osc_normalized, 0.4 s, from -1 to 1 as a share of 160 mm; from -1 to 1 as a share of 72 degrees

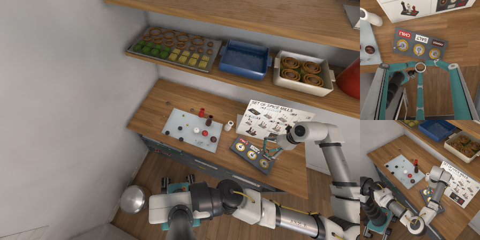R 233 -562 226, 0 1 -100, -88 -47 0, 28, tips 0 -19 199, 18 10 199, -18 11 199. Base. Camera 65 -18 1010, 48 -4 -87, -10 -100 -1

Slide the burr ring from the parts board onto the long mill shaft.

[-0.222, -0.322, 0.003, 0.001, 0.000, -0.006, 0.85, 0.000, 0.000, 0.000, 0.000, 0.000, 0.000, 0.000, 0.000, 0.000, 0.000, 0.000, 0.000]
